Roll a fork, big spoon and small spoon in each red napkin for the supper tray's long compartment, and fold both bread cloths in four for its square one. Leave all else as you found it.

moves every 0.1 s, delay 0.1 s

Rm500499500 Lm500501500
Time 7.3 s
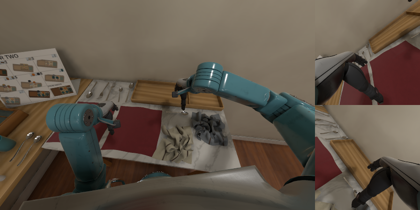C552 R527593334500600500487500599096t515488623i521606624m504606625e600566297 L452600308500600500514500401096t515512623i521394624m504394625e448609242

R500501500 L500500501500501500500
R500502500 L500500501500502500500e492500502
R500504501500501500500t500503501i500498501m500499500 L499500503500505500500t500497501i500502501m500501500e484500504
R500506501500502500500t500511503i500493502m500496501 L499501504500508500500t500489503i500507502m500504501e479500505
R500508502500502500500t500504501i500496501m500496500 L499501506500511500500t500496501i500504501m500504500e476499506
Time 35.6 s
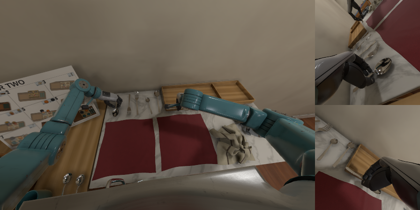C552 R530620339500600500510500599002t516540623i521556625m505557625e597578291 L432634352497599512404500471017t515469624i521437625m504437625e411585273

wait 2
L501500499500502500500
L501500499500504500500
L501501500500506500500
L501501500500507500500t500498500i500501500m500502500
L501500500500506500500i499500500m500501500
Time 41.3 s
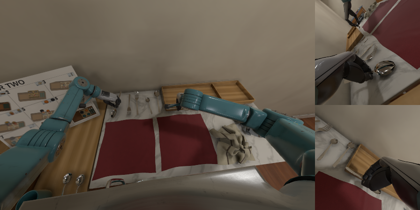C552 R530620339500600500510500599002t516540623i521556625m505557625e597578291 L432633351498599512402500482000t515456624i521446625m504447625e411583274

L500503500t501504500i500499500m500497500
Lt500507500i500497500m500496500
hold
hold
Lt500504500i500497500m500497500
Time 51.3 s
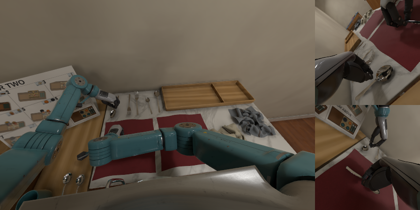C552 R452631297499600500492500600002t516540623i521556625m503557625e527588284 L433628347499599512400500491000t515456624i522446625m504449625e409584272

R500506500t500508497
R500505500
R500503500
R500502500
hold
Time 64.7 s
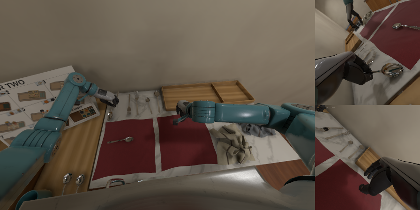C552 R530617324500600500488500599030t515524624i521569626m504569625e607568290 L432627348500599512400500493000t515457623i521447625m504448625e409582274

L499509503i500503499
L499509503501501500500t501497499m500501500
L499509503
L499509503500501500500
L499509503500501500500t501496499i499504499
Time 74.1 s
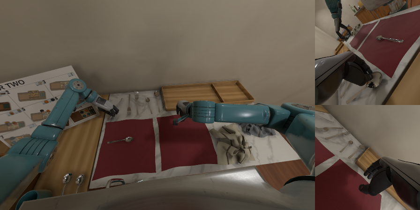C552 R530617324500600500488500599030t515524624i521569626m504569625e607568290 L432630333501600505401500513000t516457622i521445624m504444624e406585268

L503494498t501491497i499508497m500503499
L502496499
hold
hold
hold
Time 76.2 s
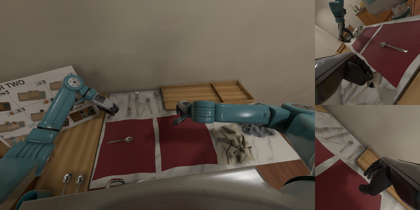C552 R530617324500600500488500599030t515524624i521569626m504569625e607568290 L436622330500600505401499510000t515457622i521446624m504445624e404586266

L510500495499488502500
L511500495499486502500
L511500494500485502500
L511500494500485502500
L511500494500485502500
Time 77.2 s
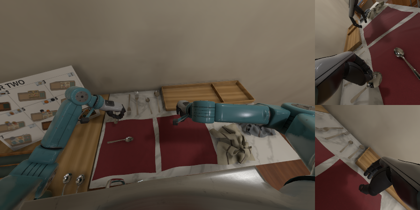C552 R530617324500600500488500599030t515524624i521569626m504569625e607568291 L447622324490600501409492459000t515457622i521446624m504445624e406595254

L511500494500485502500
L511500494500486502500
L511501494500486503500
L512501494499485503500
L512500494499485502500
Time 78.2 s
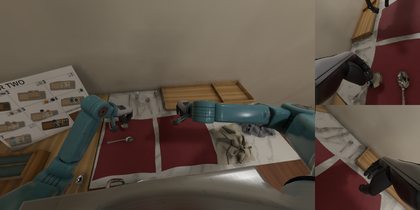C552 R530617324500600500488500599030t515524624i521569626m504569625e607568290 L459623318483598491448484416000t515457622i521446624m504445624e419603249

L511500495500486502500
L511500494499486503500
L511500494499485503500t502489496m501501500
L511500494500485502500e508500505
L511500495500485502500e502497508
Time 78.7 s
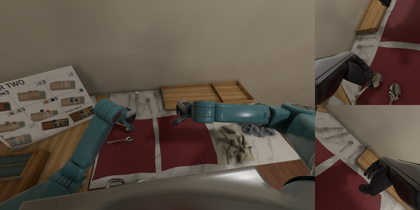C552 R530617324500600500488500599030t515524624i521569626m504569625e606568290 L465623315483598486471482406000t516457622i521446624m504444625e426605249

L510501495500485503500e503496510
L511501495499485503500e505497511
L511501494499485502500e507497511
L511500495500486502500m500503499e512499507
L511500494500486502500e517501504
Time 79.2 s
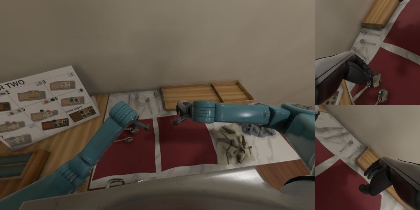C552 R530617323500600500488500599030t515524624i521569626m504569625e606569290 L470623312483597481499481402000t516456622i521446624m505444625e428604254

L510502494499487502500e520503500
L509504495499490502500e528507490
L509506495500494501500e525507486
L508508495500496501500
L506509496
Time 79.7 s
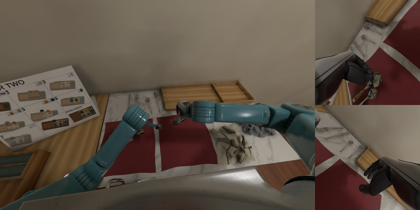C552 R530617324500600500488500599030t515524624i521569626m504569625e606568291 L475625309484596478517480403000t516457622i521446624m504444625e440606251

L505509497
L503509498
L502508499
L500507499
L500505500
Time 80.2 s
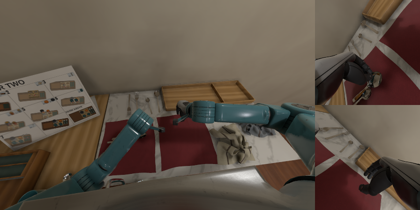C552 R530617324500600500488500599030t515524624i521569626m504569625e607568290 L477630308484596477518480404000t516457622i521446624m504444625e441607249

L500503500
L500502500e495499503
Le494499504
hold
hold
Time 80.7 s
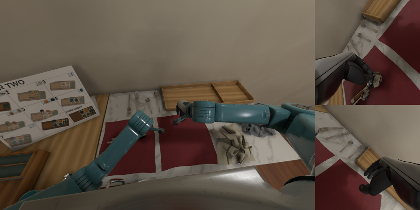C552 R530617323500600500488500599030t515524624i521569626m504569625e607568290 L477631308484596477518480404000t516457622i521445624m504445625e440607249

Lt502488495
hold
Lt502490496i500507498m500502499
Lt502492496i500506498m500501499
Lt501496499i500503499m500501500
Lt499500500i499500500m500501500
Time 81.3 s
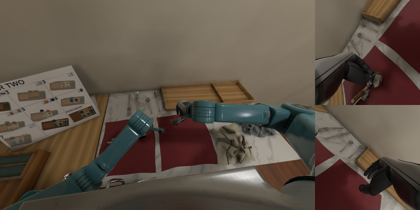C552 R530617323500600500488500599030t515524624i521569626m504569625e607568290 L477631308484596477518480404000t516457622i521445625m504444625e440607249

Lt500501500i499499500m500499500
Lt500501500i500499500m500498500
L500501500t500502500i500498500m500497500
Lt500502500i500497500m500497500
L500500500t500502500
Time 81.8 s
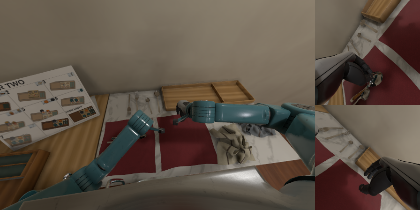C552 R530617323500600500488500599030t515524624i521569626m504569625e607568290 L477631308484596477518480404001t515459623i521443625m504442625e439607249

Lt500504501m500498500
Lt500505501i500499500m500498500
Lt500505501i500499500
Lt500507501i500496500m500497500
Lm500497500
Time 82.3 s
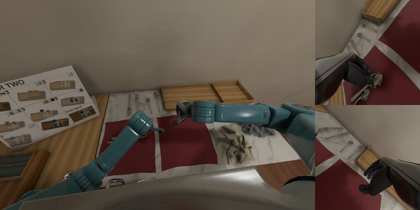C552 R530617323500600500488500599030t515524624i521569626m504569625e607568290 L477631308484596477518480404010t515464624i521440625m504439625e440607249

hold
L500499500
L500497500t500502500i500498500m500499500
L500493501m500499500
L499490501t500502500m500499500
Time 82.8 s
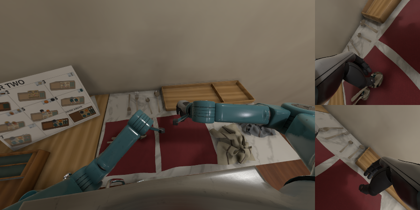C552 R530617323500600500488500599030t515524624i521569626m504569625e607568290 L477631308484596477518480404018t515470624i521436625m504436625e440607249

L499488501m500499500
L499488501
L500490501e511501497
L500495501e513502493
hold
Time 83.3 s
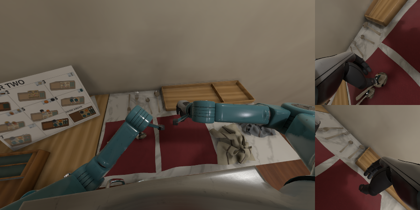C552 R530617323500600500488500599030t515524624i521569626m504569625e607568290 L477625308484596477518480404021t515471624i521435625m504435625e442606251

L499500500
hold
hold
L500499501500502499500
L498499503501504499500
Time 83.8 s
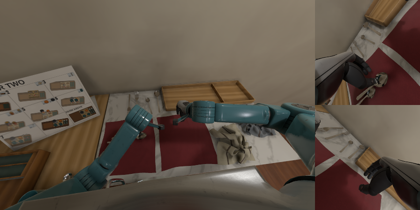C552 R530617324500600500488500599030t515524624i521569626m504569625e607568290 L477625308484596477518480404021t515471624i521435625m504435625e444607250

L495498506502507498500
L494497508502510496500
L493496510503513495500
L491496511504514495500e475498503
L491497512504515495500e467494506
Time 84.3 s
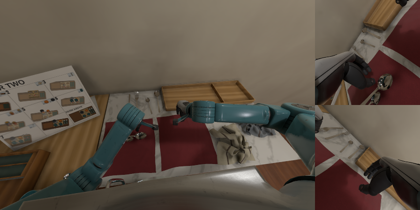C552 R530617324500600500488500599030t515524624i521569626m504569625e607568290 L474623312486597483502483402021t515471624i521435625m504435625e438607250

L490497512503516495500e466492507
L490496512503516495500e471492504
L491496512503515495500t500499500i500499500e476494501
L491496512503515494500i500501500m500501500
L490497512503516494500
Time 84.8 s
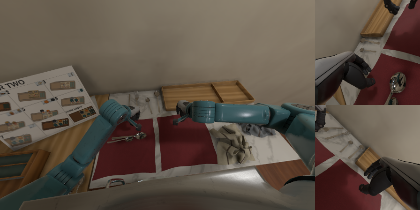C552 R530617324500600500488500599030t515524624i521569626m504569625e607568290 L470621319491599492473490404022t515471624i521435625m504435625e423603252

L490497512503516495500
L491497513503516495500
L491499514502516496500
L491500515502516497500
L492502517501516498500
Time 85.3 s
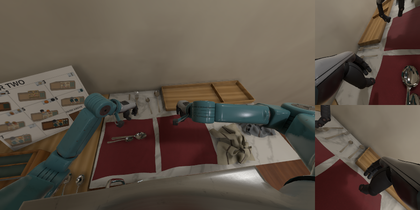C552 R530617324500600500488500599030t515524624i521569626m504569625e607568290 L465620326498600499446498416020t515470624i521436625m504436625e413599253

L492503518500516499500
L492503518500516500500
L492503518500516500500
L492503519500517500500
L493503519500517500500
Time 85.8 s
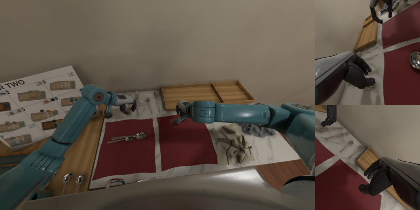C552 R530617324500600500488500599030t515524624i521569626m504569625e607568290 L461622335500600499423499436020t515470624i521436625m504436625e409593261

L493503519501517500500
L492503518501516500500
L492504518500516500500
L493504518500517500500
L493504518500516500500
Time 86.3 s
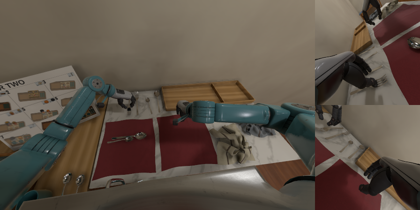C552 R530617324500600500488500599030t515524624i521569626m504569625e607569291 L456623345500600500407500462020t515470624i521436625m504436625e412586272

L493505516500514500500
L495507513500510500500
L496509510501507500500
L498511507501504501500
L499511504
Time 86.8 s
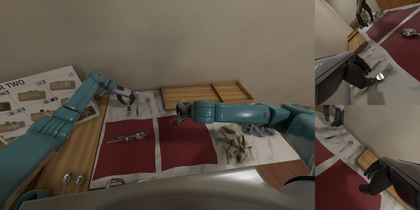C552 R530617324500600500488500599030t515524624i521569626m504569625e606568290 L453627352501600500401501484020t515470624i521436625m504436625e418577283

L499508503
L499505502
hold
hold
hold
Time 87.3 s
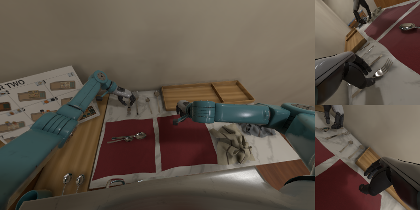C552 R530617324500600500488500599030t515524624i521569626m504569625e607568290 L453630354500600500401500485020t515470624i521436625m504436625e421576284

L500502500
L500503500
L500504500
L500505500
L500506500
L500506500
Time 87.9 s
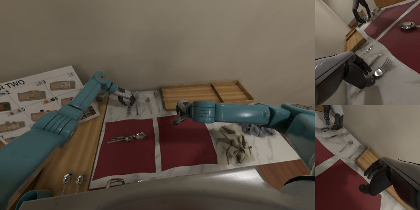C552 R530617324500600500488500599030t515524624i521569626m504569625e607568290 L453632354500600500401500485020t515470624i521436625m504436625e421576284

L499506500
L499506501
L500505501
L500503500
L500501500
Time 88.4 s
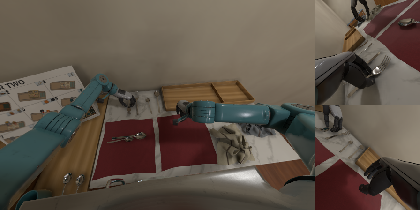C552 R530617324500600500488500599030t515524624i521569626m504569625e607568290 L453635354500600500401500485020t515470624i521436625m504436625e423576285

hold
Lt500501500
hold
Lt500499500i500501500m500501500
Lt500497499
Lt501493498i500503499m500502499
Lt501490498i500505499m500503499
Lt501492498i500505499
Lt499504502i500499501m500500501
Lt499505501
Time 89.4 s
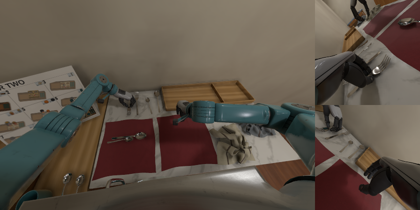C552 R530617324500600500488500599030t515524624i521569626m504569625e607568290 L453635354500600500401500485008t516463623i521440624m504439624e423576285

Lt499500500i500501500
Lt501492498i500505499m500503499
Lt501493499
Lt501494499i500504499
Lt500499500i500502499
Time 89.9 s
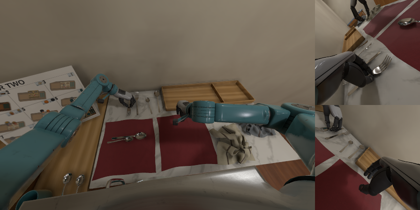C552 R530617324500600500488500599030t515524624i521569626m504569625e607568290 L453635354500600500401500485006t516462623i521441625m504440625e423576285

Lt500497499i500503499m500502500
hold
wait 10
L500499500
L500498500
L500497500
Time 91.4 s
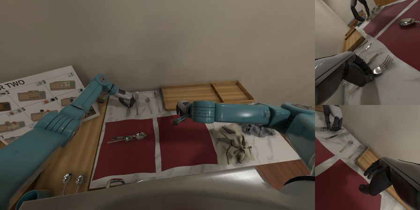C552 R530617324500600500488500599030t515524624i521569626m504569625e607568290 L453635354500600500401500485005t515461623i521442624m504441625e423576285

L500496499
L500494499
L500494499m500502499
L501494499
L501494498
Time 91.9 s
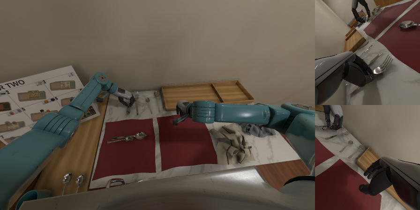C552 R530617324500600500488500599030t515524624i521569626m504569625e607568290 L453632354500600500401500485005t515461623i521442624m504442624e421577284

L501493498
L500494498
L500495498
L501497499
hold
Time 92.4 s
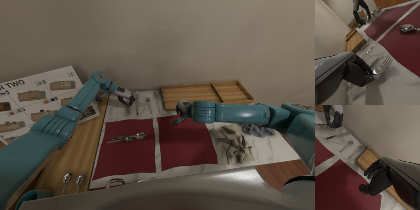C552 R530617324500600500488500599030t515524624i521569626m504569625e607568290 L453630353500600500401500485005t515462623i521442624m504442624e420577283

L500499500
hold
hold
L500499498500499500500
L501497496500498500500
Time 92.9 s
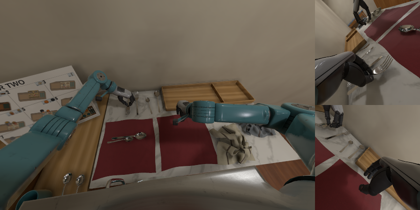C552 R530617324500600500488500599030t515524624i521569626m504569625e607568290 L453629353500600500401500485005t515462623i521442624m504442624e420577283

L501493493500496500500
L502490491500493500500
L503490488500491500500
L503491486499490499500t500496499
L503493485499488499500t500495498i500504499
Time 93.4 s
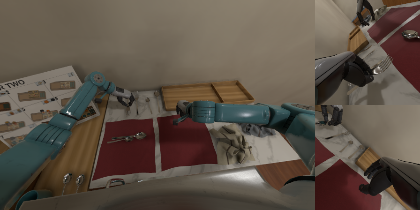C552 R530617324500600500488500599030t515524624i521569626m504569625e607568290 L454625348499600500403500474005t515462623i521442624m504442624e415582277

L503495485500487500500t500494498m500502499
L503498485500486500500
L503500485500485500500
L504501485500485500500
L504500485500486499500
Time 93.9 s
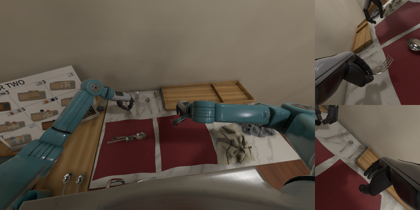C552 R530617324500600500488500599030t515524624i521569626m504569625e607568290 L456623340500600500413500450004t515461623i521442625m504442624e409589267

L503500485500486499500
L503501485500485500500
L504501485500485500500
L504500485499486500500
L503500485499486500500
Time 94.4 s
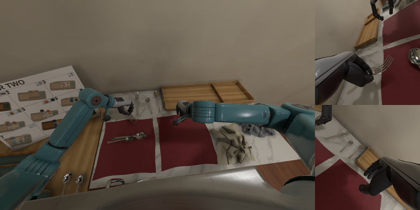C552 R530617324500600500488500599030t515524624i521569626m504569625e607568290 L458624332500600500430501429004t515461623i521442625m504442624e407595257

L503501485500485500500
L503501484500485500500
L503500484500485500500
L504500485500486500500
L504501485500486500500
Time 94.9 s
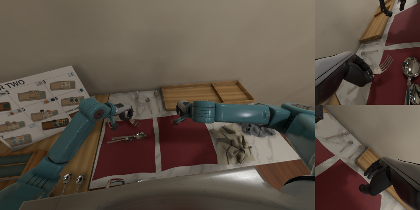C552 R530617324500600500488500599030t515524624i521569626m504569625e607568290 L460624324501600500452500412004t515461623i521442625m504442624e409599248

L504501485500485501500t500496499
L503500485500485501500t500497499i500503499
L504500485499486500500
L504501485499486500500i500502499
L503501485500485500500m500501500
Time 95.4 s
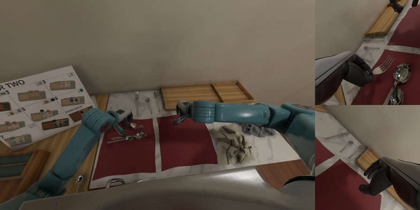C552 R530617324500600500488500599030t515524624i521569626m504569625e607568290 L462624316500600500477500403005t515462623i521442625m504442624e414604240

L503500485500485500500
L504501484500486501500
L504502485500487501500
L503503487500489500500
L503505489500492500500
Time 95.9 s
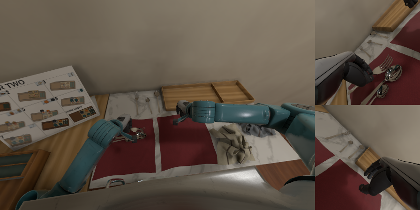C552 R530617324500600500488500599030t515524624i521569626m504569625e607568290 L463625308500600500503500400005t515462623i521442624m504442625e421608233

L502508491m500502499
L502509492
L502510494
L501509496500499500500
L501508498
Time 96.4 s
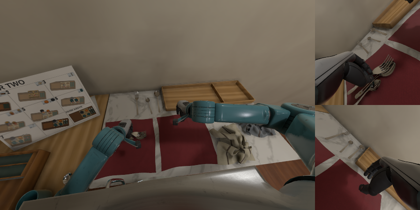C552 R530617324500600500488500599030t515524624i521569626m504569625e607568290 L465629304500600500508500400005t515462623i521442624m504442624e423609228

L500506499
L500505500
L500504500
L500503500
L500502500
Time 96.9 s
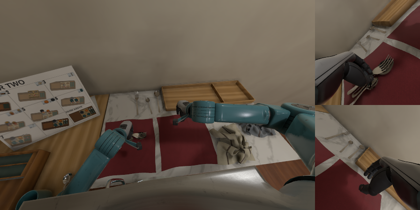C552 R530617324500600500488500599030t515524624i521569626m504569625e607568290 L465632303500600500509500400005t515462623i521442624m504442624e423609225

hold
hold
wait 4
Lt500497500i500502500
Lt500499500i500501500m500501500
Lt500501500i500499500m500499500
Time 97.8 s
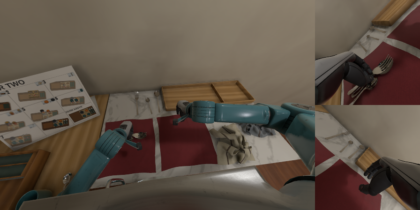C552 R530617324500600500488500599030t515524624i521569626m504569625e607568290 L465632303500600500509500400005t515462623i521442625m504442624e423609225

Lm500498500
Lt500502500i500498500m500498500
Li500498500m500498500
hold
Lt500503500m500498500
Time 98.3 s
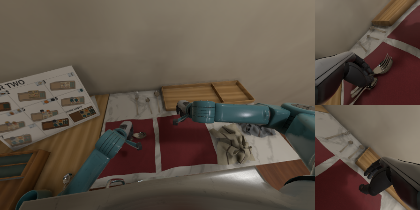C552 R530617324500600500488500599030t515524624i521569626m504569625e607568290 L465632303500600500509500400009t515464623i521440625m504440625e423609225

Lt500505500i500498500m500497500
L500499500t500506501i500497501m500496501
L500498500t500505501i500496501
L500495501t500504501
L499492501i500498500m500498500
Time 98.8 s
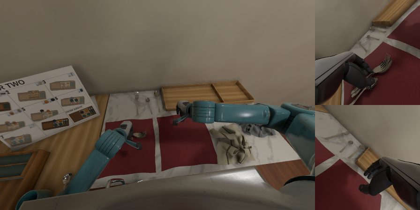C552 R530617324500600500488500599030t515524624i521569626m504569625e607568290 L465632303500600500509500400020t515470624i521436626m504435625e423609225

L499490501
L499489502t500501500i500499500
L496489504
L493490506500501500500t500502500i500499500m500499500
L486490509e489496511
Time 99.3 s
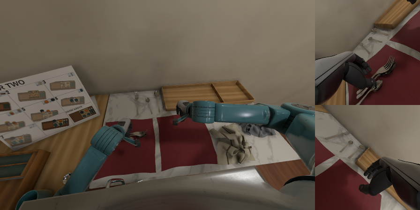C552 R530617324500600500488500599030t515524624i521569626m504569625e606568290 L463626305500600500509500400023t515472624i521434626m504434625e423609228

L480491513500501500500i500498500m500499500
L476492515500502500500i500499500
L476492515500502500500t501501500i500499500m500499500
L476491515500502500500
L477492514
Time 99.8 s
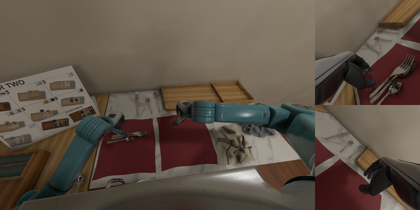C552 R530617324500600500488500599030t515524624i521569626m504569625e607568290 L452622311500600500505500400026t515474624i521433626m504432625e416606233

L483494510500501500500
L489496507
hold
L499500501
hold
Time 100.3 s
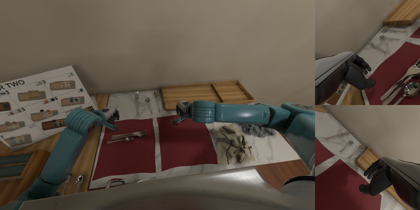C552 R530617324500600500488500599030t515524624i521569626m504569625e607568290 L446620315500600500504500400027t515474625i521432626m504432625e412604236

hold
L500500500e490495504
Le474485509
Le464477514
Le464473516
Le467471516
